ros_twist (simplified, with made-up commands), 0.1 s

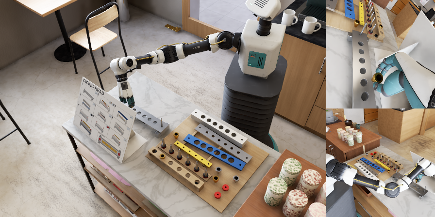R 456 -599 920, 0 1 -100, 77 63 1, 22, tips 15 27 124, 24 64 125, 6 63 126, -10 43 56, -22 42 51. Base. Camera 1489 112 2160, -62 -31 -73, -39 92 -6

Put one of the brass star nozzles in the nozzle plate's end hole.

twist: {linear: {x: -0.073, y: -0.084, z: -0.074}, angular: {x: 0.00, y: 0.02, z: 0.17}}
gripper: {position: 0.007}
thumb: {thumb_x: 0.000, thumb_y: 0.000, thumb_z: 0.000}
index: {index_x: 0.000, index_y: 0.000, index_z: 0.000}
middle: {middle_x: 0.000, middle_y: 0.000, middle_z: 0.000}
ring: {ring_x: 0.000, ring_y: 0.000, ring_z: 0.000}
little: {little_x: 0.000, little_y: 0.000, little_z: 0.000}
cmd_vel: {linear: {x: 0.000, y: 0.000}, angular: {z: 0.00}}
